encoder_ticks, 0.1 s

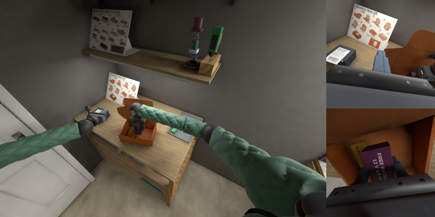R joints 51 15 -69 82 50 -90 78, 794 75 96, 4 3 -100, -32 -95 -4, 56. L joints 56 61 -83 109 -21 -31 96, 848 290 263, 91 -31 -26, -32 -95 0, 0. Torso joints 946. Base. Camera 149 -9 853, 74 -12 -66, -16 -99 0
2630,2217,1265,2980,2619,1029,2933,56,2684,2741,1107,3290,1812,1699,3135,0,946,0,0,2048

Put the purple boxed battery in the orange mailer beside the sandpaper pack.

2615,2209,1250,2942,2605,1069,2919,46,2686,2741,1106,3290,1814,1699,3134,0,945,0,0,2048
